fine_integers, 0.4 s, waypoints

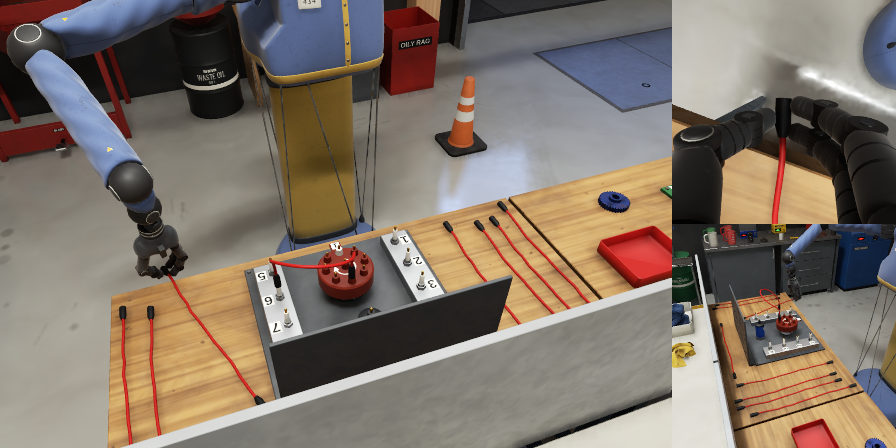R 558 -618 8, -20 -7 -98, -33 95 0, 12, tips 0 -19 177, 15 16 179, -15 15 178. Base. Camera 1603 -412 1003, -72 20 -67, 30 95 -4
55762,-61847,818,4832,-28880,476,1216,0,-1936,17680,1517,1567,17897,-1517,1494,17848,0,0,0

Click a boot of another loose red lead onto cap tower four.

55628,-61976,1546,4829,-28878,477,0,0,1080,16113,1517,-857,16700,-1517,-696,16743,-5,-1,2
